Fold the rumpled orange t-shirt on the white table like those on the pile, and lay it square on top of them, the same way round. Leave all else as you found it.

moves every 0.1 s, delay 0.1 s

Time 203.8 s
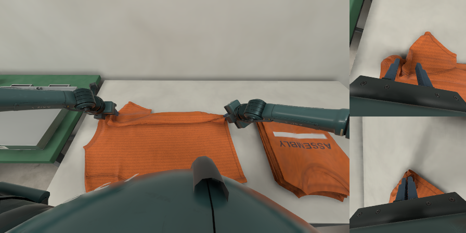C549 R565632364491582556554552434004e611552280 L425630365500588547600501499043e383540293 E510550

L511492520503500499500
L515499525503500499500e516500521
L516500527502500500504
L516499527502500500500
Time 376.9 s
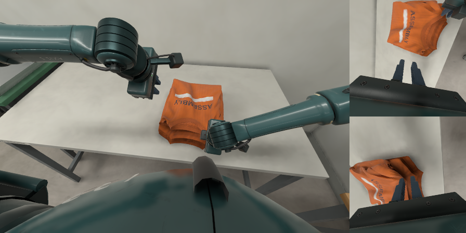C549 R538623328510587549484550415020e596537293 L488571340517583554485556418020e404527312 E510550

R509472496491500502500
R511472498491500501500
R512472499492500501500e512476488
R513473501493500501503
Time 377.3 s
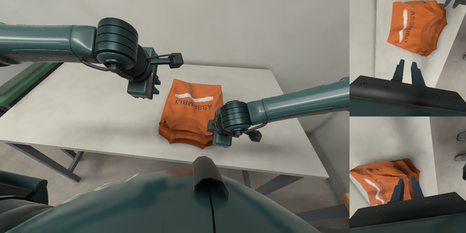C549 R541613326507592538483539409020e602527289 L488571340517583554485556418020e404527312 E510550

R514473504494500501500
R515475506494500501500
R516476507494500501500
R516477508494500500500
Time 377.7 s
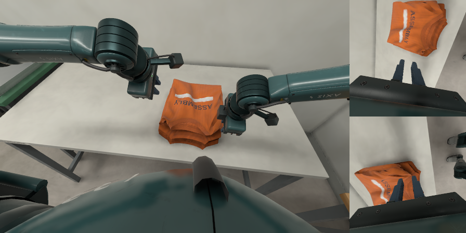C549 R548601326505596528482528406023e608519283 L488571340517583554485556418020e404527312 E510550

R514482507495500500500
R510488505497500501500
R505494503
R502498501499500500500
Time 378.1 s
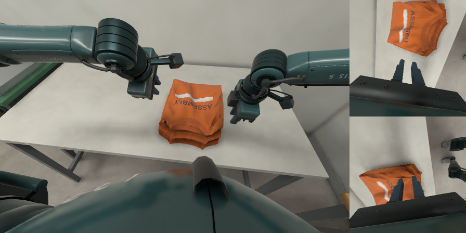C549 R553593329504598521482522404023e611517279 L488571340517583554485556418020e404527312 E510550

hold
hold
B501500500
B508501500
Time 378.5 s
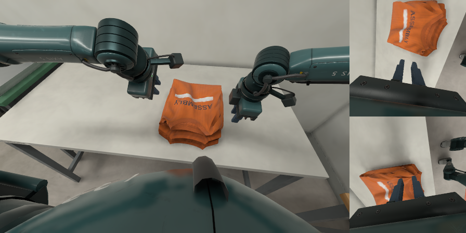C549 R553592329504598520482520404023e611516279 L488571340517583554485556418020e404527312 E510550

B521501500
L500501502499500500500 B536502500
R500502503 B548503499
B556504499
